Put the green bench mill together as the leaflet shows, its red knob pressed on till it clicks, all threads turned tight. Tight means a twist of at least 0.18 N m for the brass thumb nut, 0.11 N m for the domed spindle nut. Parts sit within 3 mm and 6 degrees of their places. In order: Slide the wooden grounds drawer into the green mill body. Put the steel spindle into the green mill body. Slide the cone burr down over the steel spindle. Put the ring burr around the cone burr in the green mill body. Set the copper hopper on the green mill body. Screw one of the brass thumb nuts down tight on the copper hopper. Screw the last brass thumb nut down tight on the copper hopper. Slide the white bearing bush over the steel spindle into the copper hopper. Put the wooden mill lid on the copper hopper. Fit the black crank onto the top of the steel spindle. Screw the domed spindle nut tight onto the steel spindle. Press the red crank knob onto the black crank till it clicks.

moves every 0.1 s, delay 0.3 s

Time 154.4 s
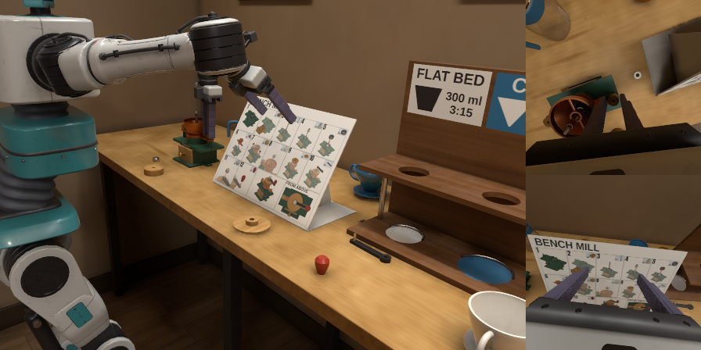C521 R513565533557571542560500420114e483515429 L458600602501600499557499418032e383533608

L501500500500442500500
L500500500500443500500
L500500500500443500500e501498500
L500500500500443501500
L500499500500442501500
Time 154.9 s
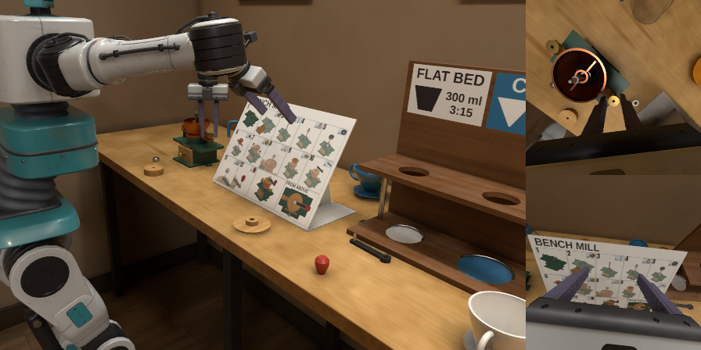C521 R513565533557571542560500420114e483515429 L458600602501600500599499513032e383534608

L500500500500451500468
L500500500500474500500
hold
hold
hold
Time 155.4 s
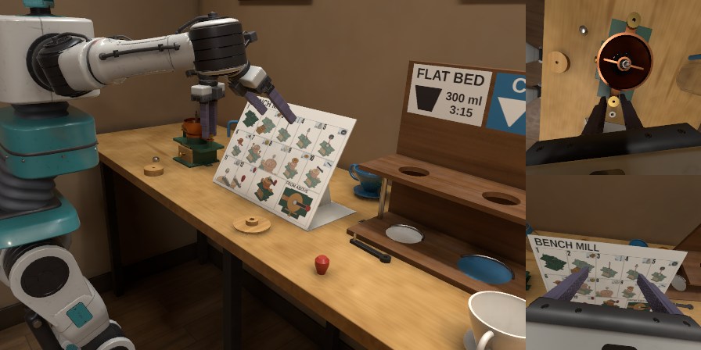C521 R513565533557571542560500420114e483515429 L458600602500600500544499590032e383533607

hold
L500500499500509500500
L500500499500532500500
L500500499500550500500
L500500499500556499500
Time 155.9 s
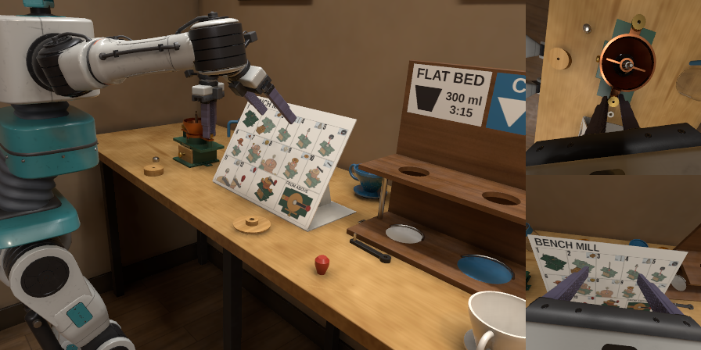C521 R513565533557571542560500420114e483515429 L458600602500600500544500590025e383534607

L500500499500558499500
L500500499500558500500
L499500499500558500500
L499500499500558499500
L499500499500558500500
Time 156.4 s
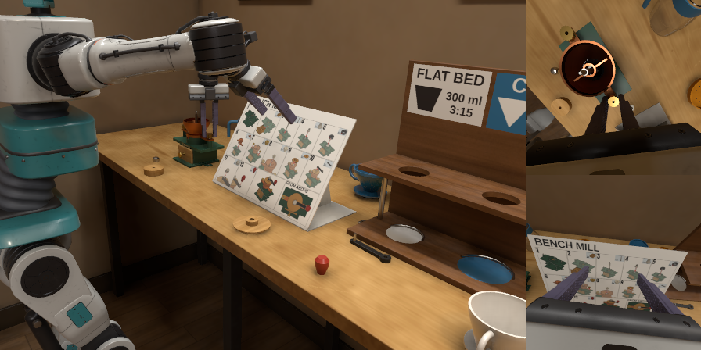C521 R513566533557571542560500420114e483515429 L458600602500600500599500516025e383533607

L499500499499558500500
L499500499499558500500
L498500499499558500500
L498500499499558500500
L498500499499558500500
